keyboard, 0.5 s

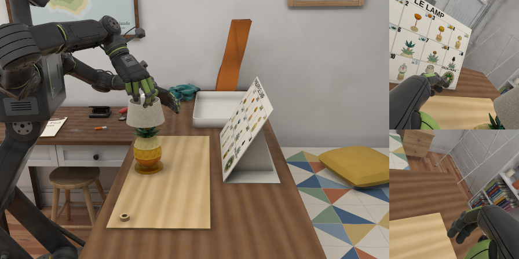R -158 332 1050, 7 99 9, 68 2 -74, 43, tips 15 18 124, 24 75 125, 6 75 125, -10 40 66, -22 39 59. L -147 466 1380, -15 34 -93, -99 0 16, 96, tips 15 25 115, 21 -119 116, 4 -120 117, -13 -120 113, -28 -116 93. Base. Camera 650, 0 38 93, 100 1 0

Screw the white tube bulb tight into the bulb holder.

R> d5 r2 s49 i1 q38 l2
